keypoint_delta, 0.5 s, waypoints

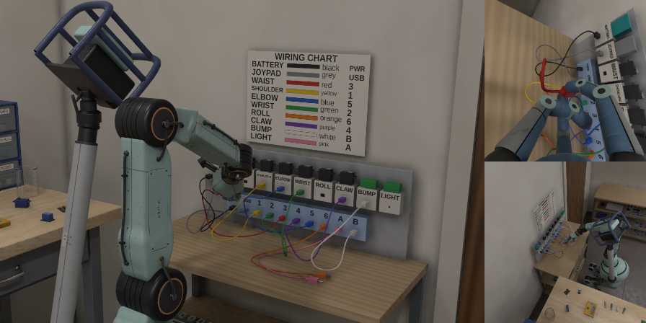R -52 470 1668, -19 57 80, 85 -31 42, 18, tips 0 28 100, 11 3 143, -12 2 143. Base. Camera 652, 0 22 98, 100 -1 0

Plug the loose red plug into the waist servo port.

R528536564462406528438423516i481498489m520499489 B500500500
